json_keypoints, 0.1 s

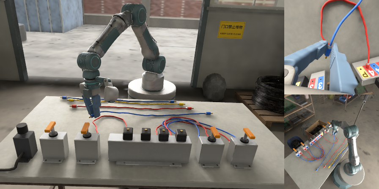R 552 -292 878, 5 9 -100, 52 85 10, 13. Base. Camera 1417 -108 1369, -91 2 -40, 1 100 4
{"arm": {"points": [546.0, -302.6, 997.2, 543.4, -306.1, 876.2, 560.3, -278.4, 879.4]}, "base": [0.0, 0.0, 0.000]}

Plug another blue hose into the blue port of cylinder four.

{"arm": {"points": [580.3, -302.8, 998.7, 578.4, -307.9, 878.1, 588.2, -283.2, 879.8]}, "base": [0.2, -0.1, 0.000]}
